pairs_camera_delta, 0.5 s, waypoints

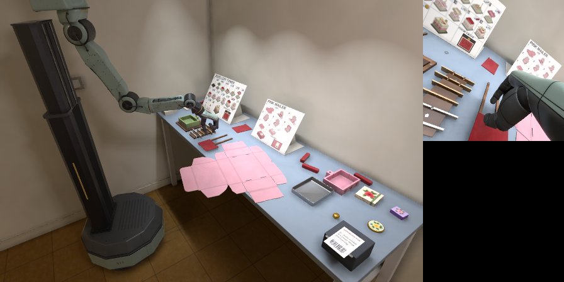R -8 -66 1591, 3 86 51, 93 -22 31, 16, tips 20 30 149, 21 77 150, 8 52 89, -13 49 79. Base. Camera 824, -5 -86 -50

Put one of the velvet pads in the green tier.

position x=+33 y=+56 z=-63 rotation rx=-0.2 ry=+2.8 rz=+0.8 grip=-11 thumb thumb_x=+0 thumb_y=+9 thumb_z=+0 index index_x=+0 index_y=-4 index_z=+0 middle middle_x=+0 middle_y=+0 middle_z=+0 ring ring_x=+0 ring_y=+0 ring_z=+1 | base forward=+0 left=+0 turn_left=+0.0
